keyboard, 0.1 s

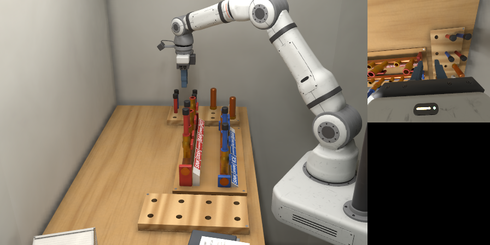R -10 554 1511, 1 100 -1, 8 1 100, 30. Base. Camera 749, -1 43 90, 100 2 0

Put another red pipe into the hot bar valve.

> a10 f8 w20
